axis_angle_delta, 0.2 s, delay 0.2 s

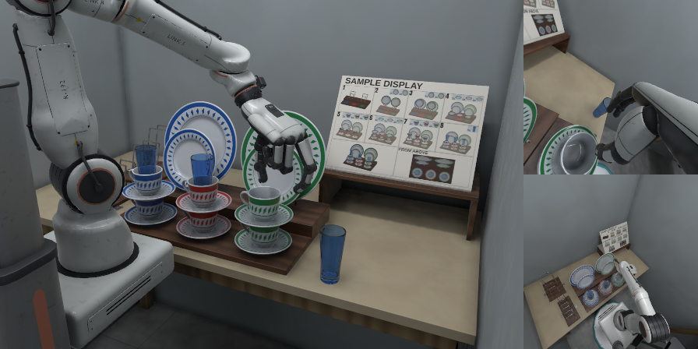R 365 -292 980, -1 1 -100, -12 -99 -1, 78, tips 22 17 177, 34 116 178, 9 116 178, -14 57 94, -31 55 85. Base. Camera -562 -669 1367, 85 39 -35, 42 -91 1

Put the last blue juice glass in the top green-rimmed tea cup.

position: -1.7 -9.7 -3.8; rotation: -0.57 -0.09 -0.82 2.6; gripper: 7.9; thumb: 0.0 0.0 0.0; index: 0.0 0.0 0.0; middle: 0.0 0.0 0.0; ring: 0.0 0.1 -0.1; little: 0.0 0.0 0.0
base: 0.0 0.0 0.0
